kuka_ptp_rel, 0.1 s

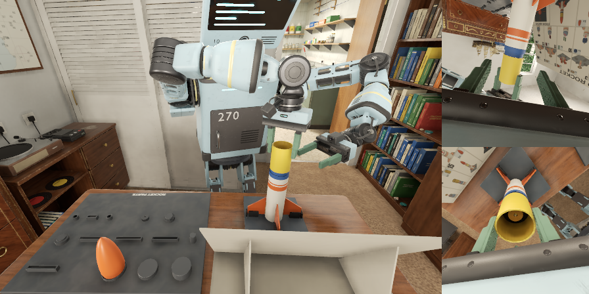R joints 128 8 -106 80 -62 84 113, 469 -2 259, 0 0 -100, -73 -68 0, 55. L joints -51 131 35 112 47 37 -142, 449 115 207, 18 -97 -17, 98 18 0, 76. Torso joints 500. Base. Camera 910 -275 521, -87 20 -45, 23 97 -2

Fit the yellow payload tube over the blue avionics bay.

R: PTP_REL {A1 -0.25, A2 0.02, A3 -0.14, A4 0.23, A5 -0.22, A6 -0.31, A7 0.15}
R: GRIP(47.2)
